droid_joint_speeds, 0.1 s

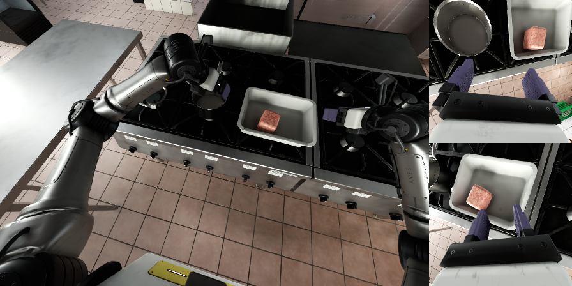R joints 48 50 -31 104 -115 73 12, 610 -305 297, 61 36 -71, 41 -90 -10, 47. L joints 71 34 -55 106 -115 88 46, 580 117 330, 43 -30 -85, -30 -94 18, 94. Torso joints 486. Base. Camera 218 16 698, 40 11 -91, 26 -97 0

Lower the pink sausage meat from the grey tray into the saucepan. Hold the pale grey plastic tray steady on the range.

[-0.11, -0.08, -0.03, -0.07, -0.43, -0.16, 0.34, 0.55, 0.02, -0.49, -0.30, -0.35, -0.41, -0.01, 0.17, 0.00, 0.000, 0.000, 0.000, 0.00]
